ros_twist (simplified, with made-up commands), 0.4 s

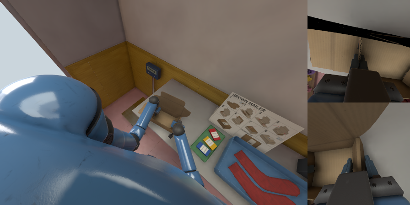R 495 48 40, 59 15 -80, 7 -99 -13, 40. L 488 257 28, 10 0 -100, -2 -100 0, 7. Base. Camera 89 36 857, 49 29 -82, 51 -86 0

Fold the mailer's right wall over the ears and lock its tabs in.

right_twist: {linear: {x: 0.002, y: -0.011, z: -0.015}, angular: {x: -0.26, y: -0.06, z: -0.20}}
right_gripper: {position: 0.026}
left_twist: {linear: {x: 0.000, y: 0.000, z: 0.015}, angular: {x: 0.00, y: 0.00, z: 0.00}}
left_gripper: {position: 0.000}
cmd_vel: {linear: {x: 0.000, y: 0.000}, angular: {z: 0.000}}
